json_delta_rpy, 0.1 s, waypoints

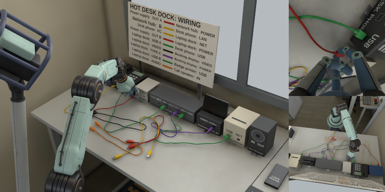R 621 237 42, 36 -3 -93, 93 -2 36, 19, tips 0 29 102, 12 4 147, -11 4 147. Base. Camera -495 -911 1179, 59 56 -58, 65 -75 -7

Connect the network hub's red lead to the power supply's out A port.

{"arm": {"position": {"x": 2.0, "y": 0.4, "z": 0.0}, "rotation": {"roll": 0.1, "pitch": 0.4, "yaw": -0.3}, "grip": 0.12, "thumb": {"thumb_x": 0.0, "thumb_y": 0.2, "thumb_z": 0.5}, "index": {"index_x": -21.9, "index_y": -1.4, "index_z": -11.4}, "middle": {"middle_x": 21.5, "middle_y": -2.0, "middle_z": -11.3}}, "base": {"forward": 0.4, "left": 0.3, "turn_left": 0.0}}
